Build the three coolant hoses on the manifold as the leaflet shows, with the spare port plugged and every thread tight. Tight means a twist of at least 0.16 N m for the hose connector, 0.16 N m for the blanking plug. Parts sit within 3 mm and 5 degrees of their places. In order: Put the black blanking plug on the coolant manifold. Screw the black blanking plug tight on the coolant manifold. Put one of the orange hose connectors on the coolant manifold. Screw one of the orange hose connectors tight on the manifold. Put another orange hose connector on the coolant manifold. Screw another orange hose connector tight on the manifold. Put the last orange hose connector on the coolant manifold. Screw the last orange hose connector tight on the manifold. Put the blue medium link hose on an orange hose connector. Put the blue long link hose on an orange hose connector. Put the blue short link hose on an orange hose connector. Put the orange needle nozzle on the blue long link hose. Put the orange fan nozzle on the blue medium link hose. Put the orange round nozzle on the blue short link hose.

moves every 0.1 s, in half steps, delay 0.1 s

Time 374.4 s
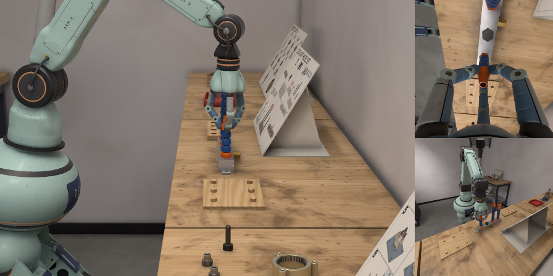C515 R514604688499600501592501461019t500483646i515508645m485508645e438502702

Ri479488487m522488487
R500508500
R500500500
R500496500
R500494500
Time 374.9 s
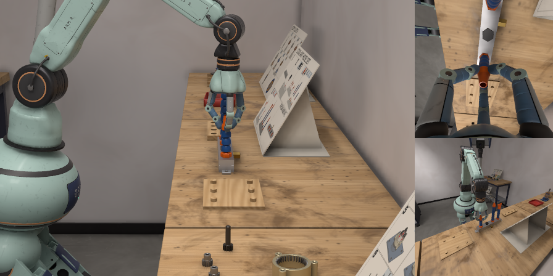C515 R514604688498600501592502461019t500483646i515508645m485508645e438502702

R500494500
hold
hold
Rt500509496i488493494m512493494
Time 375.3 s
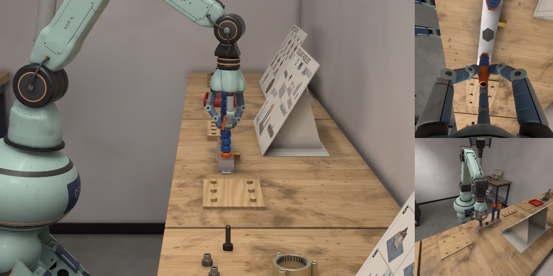C515 R514604688498600501592502461019t500482646i515509645m484509646e438502702

Rt500501500i499500500m501500500
Rt500498500i502501500m498501500
Rt500496500i503502500m497502500
Rt500491499i508504499m493504499
Rt500491500i508505500m492505500
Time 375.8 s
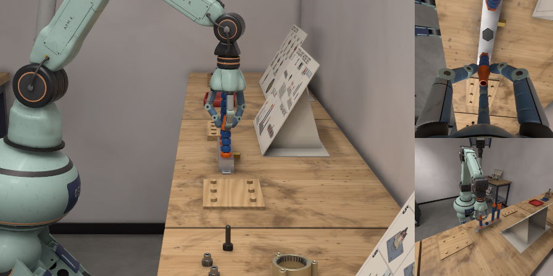C515 R514603688499600501592502461028t500477646i519511646m481511646e438502702

Rm494504500
Ri503502501m497502501
hold
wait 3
R500492500
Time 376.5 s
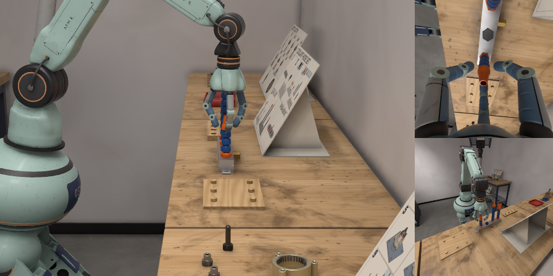C515 R514603688498600501592502461042t500471647i525515646m475514647e438502702

R500478500
R500460500
R500444500
R489440504494498499500
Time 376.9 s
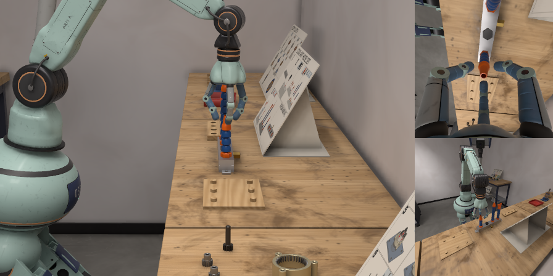C515 R514595688499600501592501461042t500471647i525515646m475514647e435500703

R470450507483492498500
R453452510472488498500
R442444510466484497500
R438438508463482493500
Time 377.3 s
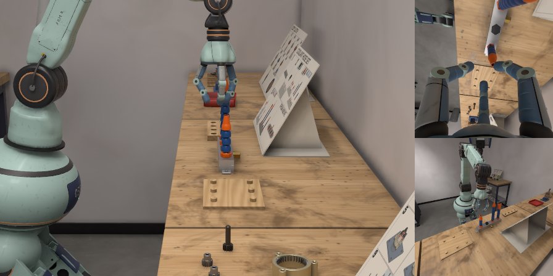C515 R506585690501599485595494468042t500471647i525515646m475514647e426495706

R441436502461482488500
R446436501463482484500
R450436498464482482500
R455438496466482479500
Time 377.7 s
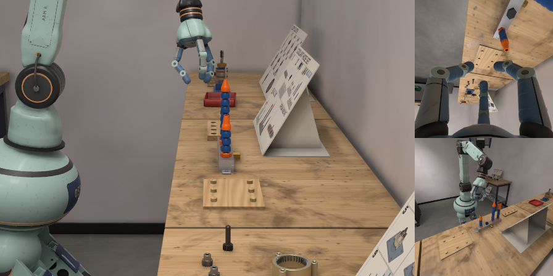C515 R493568689518588457596475488042t500471647i525515646m475514647e399488708

R460438496468480475500
R462440497470480474500
R465444499475480474500
R473452500480482477500
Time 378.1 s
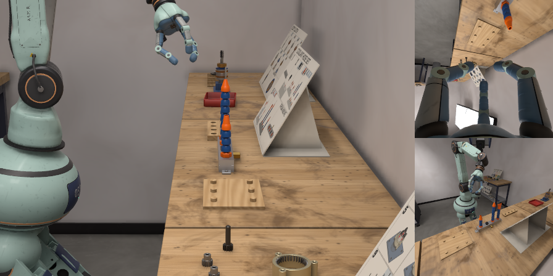C515 R485554688541571443589456510042t500471647i525515646m475514647e378488702

R479462501484486479500
R487474500488490483500
R491484500494492490500
R496490500496496494500
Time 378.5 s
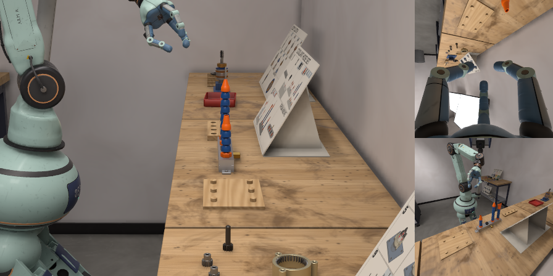C515 R482548688554560441582447521042t500471647i525515646m475514647e369490697

hold
hold
hold
hold
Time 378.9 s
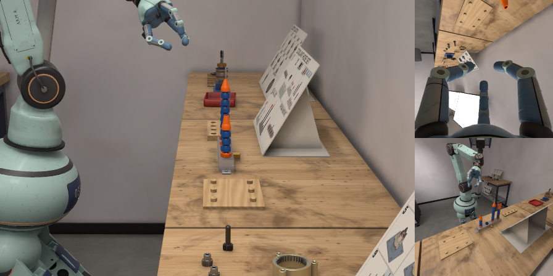C515 R481547688556558441581445523042t500471647i525515646m475514647e367490696

hold
hold
hold
hold
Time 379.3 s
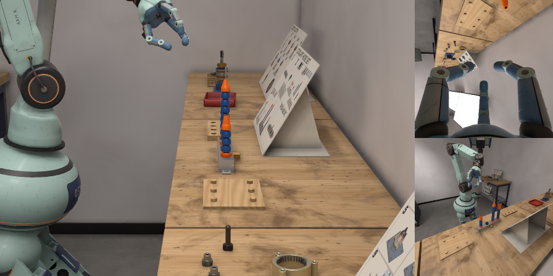C515 R481547688556558441581446523042t500471647i525515646m475514647e367490696

hold
hold
hold
hold
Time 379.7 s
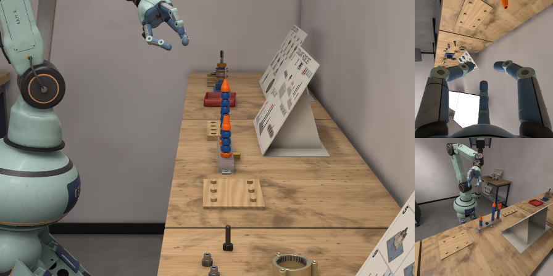C515 R481547688556558441581446523042t500471647i525515646m475514647e367490696

done
